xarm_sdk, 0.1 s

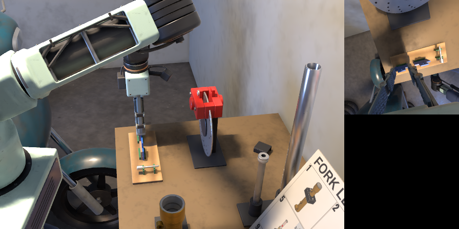R 446 -207 67, -1 0 -100, -98 -20 1, 40. Base. Camera -498 -380 810, 80 7 -60, 8 -100 -1
arm.set_servo_cartesian([445.5, -207.1, 67.4, 179.6, 0.0, -78.2])
arm.set_gripper_position(249)
base.move(0.0, 0.0, 0.0)

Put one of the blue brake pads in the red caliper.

arm.set_servo_cartesian([445.7, -206.2, 65.0, 179.7, -0.1, -78.2])
base.move(-0.1, 0.0, 0.0)
